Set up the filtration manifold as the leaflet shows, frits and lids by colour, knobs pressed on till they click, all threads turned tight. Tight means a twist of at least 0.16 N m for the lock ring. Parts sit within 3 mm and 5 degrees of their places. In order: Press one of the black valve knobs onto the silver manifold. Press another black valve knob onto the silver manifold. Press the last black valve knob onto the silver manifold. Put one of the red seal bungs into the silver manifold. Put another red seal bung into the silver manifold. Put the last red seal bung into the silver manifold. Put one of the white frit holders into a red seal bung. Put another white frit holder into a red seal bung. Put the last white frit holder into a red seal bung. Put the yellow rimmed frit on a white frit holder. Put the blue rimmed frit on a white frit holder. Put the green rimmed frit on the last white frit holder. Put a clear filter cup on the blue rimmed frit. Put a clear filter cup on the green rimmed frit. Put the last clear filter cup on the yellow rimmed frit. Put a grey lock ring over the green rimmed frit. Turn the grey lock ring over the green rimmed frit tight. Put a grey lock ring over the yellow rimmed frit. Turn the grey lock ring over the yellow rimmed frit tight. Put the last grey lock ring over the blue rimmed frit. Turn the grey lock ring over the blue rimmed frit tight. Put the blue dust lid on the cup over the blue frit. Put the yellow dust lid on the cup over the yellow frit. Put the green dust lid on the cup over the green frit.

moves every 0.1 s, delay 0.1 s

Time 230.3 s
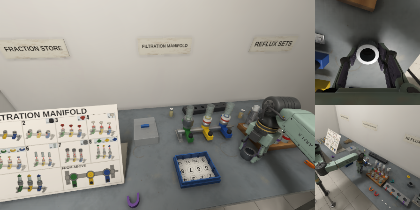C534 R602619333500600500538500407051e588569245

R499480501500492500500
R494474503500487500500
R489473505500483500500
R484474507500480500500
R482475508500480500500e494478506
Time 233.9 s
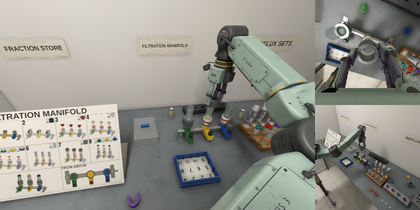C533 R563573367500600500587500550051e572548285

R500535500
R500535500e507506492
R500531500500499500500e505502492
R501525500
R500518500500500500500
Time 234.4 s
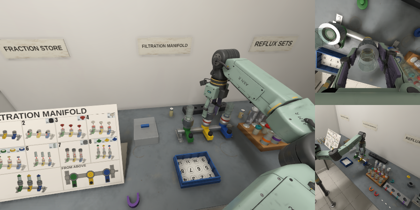C534 R563590367500600500586500550051e576554281

R500514500
R500506500
hold
hold
R500503500500522500500
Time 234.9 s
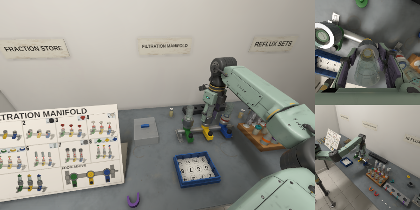C533 R563596367500600500586500550051e578556281

R500503500500543500500
R500503500500553500500
R500502500500555500500
R500502500500556500500
R500502500500555500500
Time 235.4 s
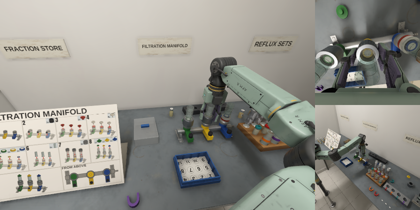C533 R563596367500600500599500485051e577553280

R500502500500555500500
R500502500500556500500
R500502500500555500500e497493498
R500502499500555500500e501501499
R500502499500555500500
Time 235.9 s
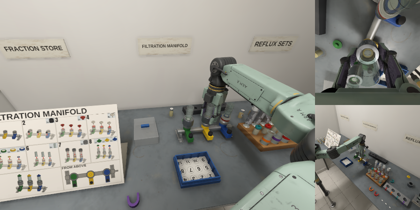C533 R563596367500600500543500410051e575547279

R500502499500555500500e500498499
R500502499500556500500e501503500
R500502499500554500500
R500502499500555500500
R500502499500553500500
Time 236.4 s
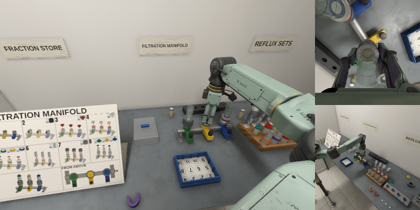C534 R563596367500600500450500413051e575547279

R500501499500534500500
R500500499500514500510
R500500499500503500509
hold
hold
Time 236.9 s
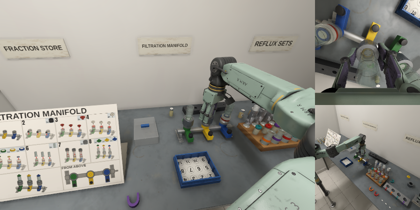C534 R563596367500600500415500448051e573543278

hold
hold
R500500500500496500500
R500500500500478500500
R500500500500458500500
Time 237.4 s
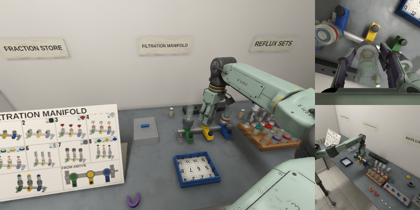C534 R563596367500600500415500447060e573544278

R500500500500447500500e507515502
R500500500500446500500
R499500501500446500500
R499500500500445500500
R500501500500445500500
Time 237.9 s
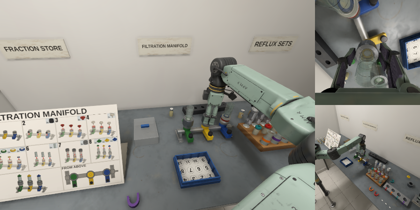C533 R563596367500600500485500401060e576550279

R501500500500446500500
R500500500500445500500
R500500500500445500500
R500501500500445500500
R500500500500444500500
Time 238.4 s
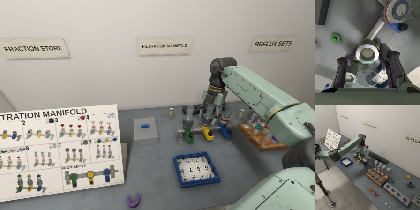C534 R563596367500600500574500432060e577555280

R500500500500445500500
R500500500500446500500e499498500
R500500500500445500500
R500500500500446499500
R500500500500445500500e501504501
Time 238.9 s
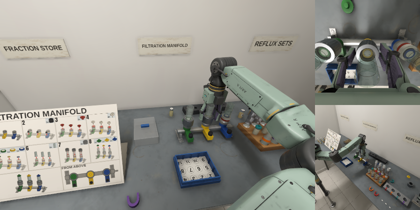C534 R563596367500600500597500524060e578557281

R500501500500445500500e499495499
R500500500500445500500
R500500500500446500500
R500500500500445500500e501503502
R500500500500444500500e499494499
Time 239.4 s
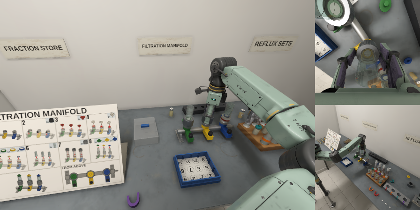C533 R563596367500600500535500594060e578558281

R500499500500444499500
R500500500500446500500
R500501500500446500500e501504502
R500500500500445500500e499495499
R500499500500445500500
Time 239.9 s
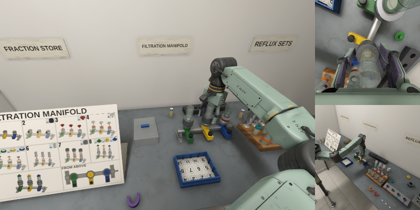C534 R563596367500600500441500581060e578558281

R500500500500449500500
R500501500500466500500
R500500500500487499500
hold
hold
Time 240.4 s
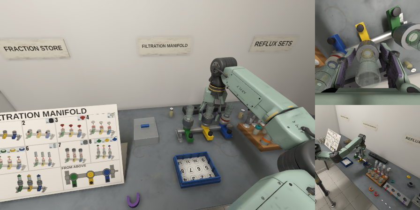C534 R563596367500600500403500524060e578559281

R500500500500500500478
R500500500
hold
hold
hold
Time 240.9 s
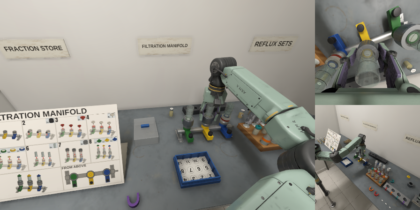C533 R563596367501600500403500524052e578558281

hold
R500500500500504500500
R500500500500522501500
R500501500500542501500
R500501500500553500500
